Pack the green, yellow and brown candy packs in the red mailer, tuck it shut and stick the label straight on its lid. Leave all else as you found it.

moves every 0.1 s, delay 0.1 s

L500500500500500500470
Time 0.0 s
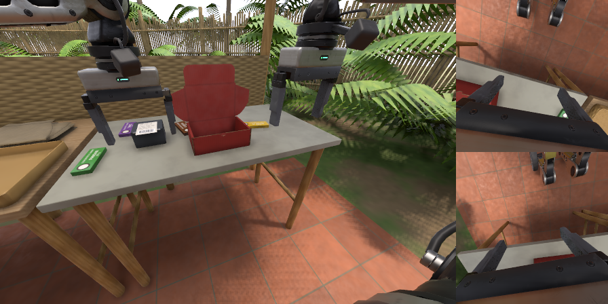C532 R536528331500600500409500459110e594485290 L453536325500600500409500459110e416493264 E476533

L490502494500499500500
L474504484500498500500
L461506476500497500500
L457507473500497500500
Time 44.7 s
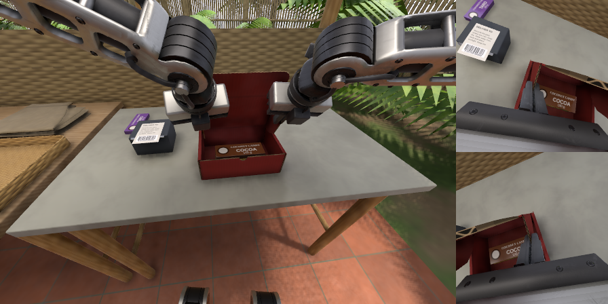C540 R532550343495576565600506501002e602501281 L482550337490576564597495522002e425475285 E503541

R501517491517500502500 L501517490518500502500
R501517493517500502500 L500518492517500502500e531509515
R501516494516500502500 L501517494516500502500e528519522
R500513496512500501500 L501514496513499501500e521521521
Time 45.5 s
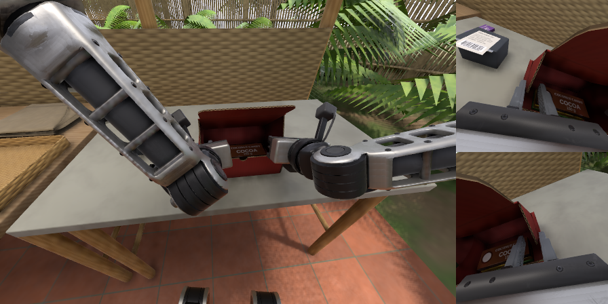C540 R533561338491542590599510505030e605514283 L482561332487542590598490518030e445482294 E503541

hold
hold
R503499491493500499500 L500499490494500500500e485501501
R507498482487500498500 L497498480487500499500e469502500
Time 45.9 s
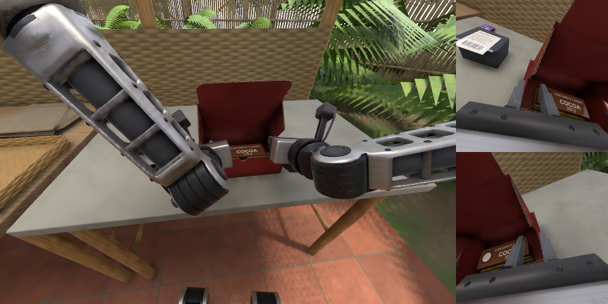C540 R533562337491544590599510505030e605514283 L482561331487543589598490519030e445483294 E503541

R517497484484500498500 L484497480483500498500
R528498493482500498470 L474496486481500498470
R531497502481500498500 L474491489481499497500
R526496509482499499500 L481483490483497496500
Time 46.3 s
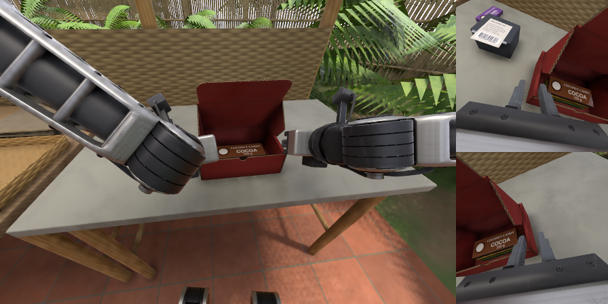C540 R542560332493564576600508503009e612509273 L475559324489565575597493521013e426482291 E503541

R517496521484497504500 L497469491487493494500
R510496533486494510500e501499497 L514458491491490493500e498483481
R505495541487493513500 L523453492492489493500e512481485
R501494543488493513500 L525453492492489494500
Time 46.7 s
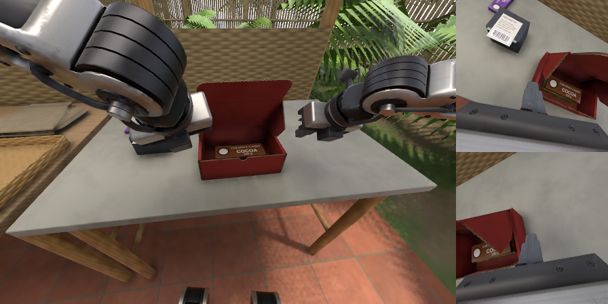C540 R549558343482579559598517506000e616508267 L476545320488578561594488533000e414477281 E503541

R499495543488492512500 L528455494492489493500
R499496543488493512500 L532458498493488493500
R496499539488493512500 L537465506493488492500
R491502534488493512500 L542472513494488491500
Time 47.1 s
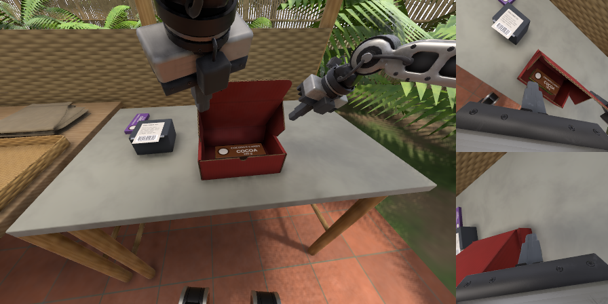C540 R548556362462583540592537511000e609510277 L489525318487586549585484550000e423471279 E503541

R484507526488493512500 L546480519495488491500
R477512518488493511500 L548485522495489491500
R472517510487493510500 L547488524496489491500
R468519504488494509500 L544489524496490492500
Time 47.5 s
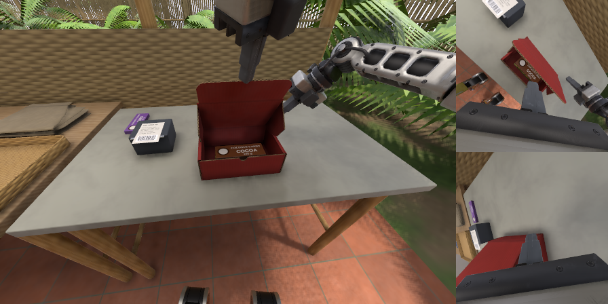C540 R540560372444581519583555512000e596517291 L509517326491591540572478566000e442471283 E503541

R472517500490495507500 L536491519497492494500
R480513499493496505500 L526494514498494495500
R489507499 L513497508
R497503500499500501500
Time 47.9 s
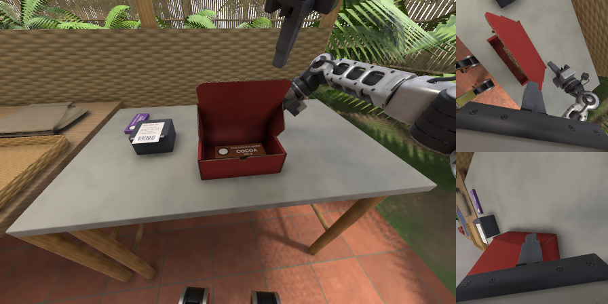C540 R529566372435576504576564510000e583524299 L523513333495594534562476574000e460476286 E503541

hold
hold
hold
R495505498 L499507502
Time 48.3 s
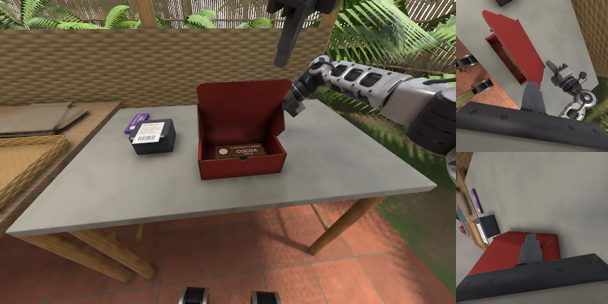C540 R529567372435576504576564510000e582525300 L523513333495594535562476574000e461477286 E503541

R491510496 L499514504500499499500
R493510494 L499517505
R497506494 L499514503
R499502495 L500511500
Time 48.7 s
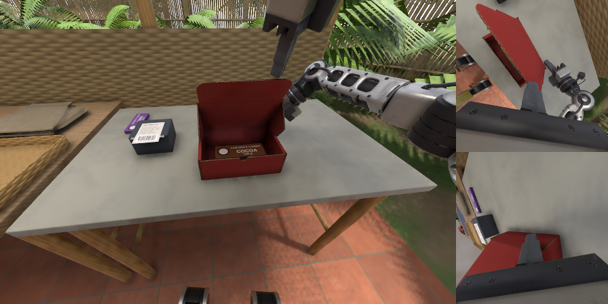C540 R526570370435576504576564510000e583526299 L523519335496594534561475575000e460478287 E503541

R500501496 L501508497501500500500
R500500497500500500500 L501512494504500501500
L501516490508500501500
L502522488510500502500e496490491
